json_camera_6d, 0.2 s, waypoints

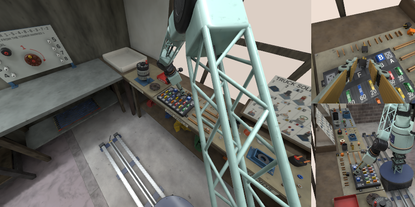R 231 -114 957, 50 47 72, 25 72 -64, 42. Base. Camera 711, 0 -67 -74
{"arm": {"position": [0.231, -0.114, 0.957], "rotation": [0.828, -0.506, -0.243, 0.252, 0.722, -0.645], "gripper": 0.042}, "base": [0.000, 0.000, 0.000]}

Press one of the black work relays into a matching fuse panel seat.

{"arm": {"position": [0.231, -0.098, 0.975], "rotation": [0.834, -0.496, -0.243, 0.243, 0.725, -0.645], "gripper": 0.042}, "base": [0.000, -0.001, 0.000]}
